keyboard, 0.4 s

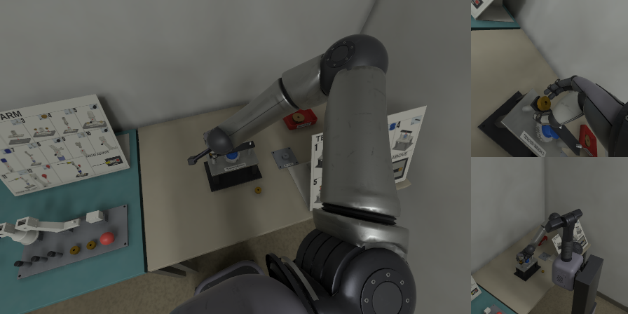R -78 573 389, 0 100 0, -34 0 94, 38, tips 13 14 104, 20 65 105, 5 65 106, -8 34 55. Base. Head -24 57. Camera 743, 0 84 54, 100 0 0

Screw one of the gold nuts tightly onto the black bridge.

> f1 e3 x33 thumb -1 12 0 index 0 -12 0 middle 0 -11 0
